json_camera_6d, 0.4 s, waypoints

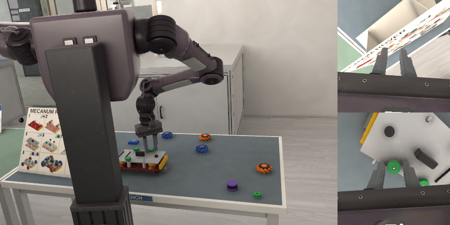R -78 160 1444, 9 94 31, -92 20 -33, 32. L -479 -76 1446, 9 94 32, 49 24 -84, 22. Base. Camera 1482, -9 -94 -32
{"right": {"position": [-0.078, 0.160, 1.444], "rotation": [0.380, 0.258, -0.888, -0.920, 0.204, -0.334], "gripper": 0.032}, "left": {"position": [-0.479, -0.076, 1.446], "rotation": [0.868, -0.231, 0.439, 0.488, 0.241, -0.839], "gripper": 0.022}, "base": [0.000, 0.000, 0.000]}

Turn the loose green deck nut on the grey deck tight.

{"right": {"position": [-0.078, 0.158, 1.443], "rotation": [0.881, 0.070, -0.467, -0.463, 0.329, -0.823], "gripper": 0.032}, "left": {"position": [-0.479, -0.076, 1.446], "rotation": [0.868, -0.231, 0.439, 0.488, 0.241, -0.839], "gripper": 0.022}, "base": [0.000, 0.000, 0.000]}
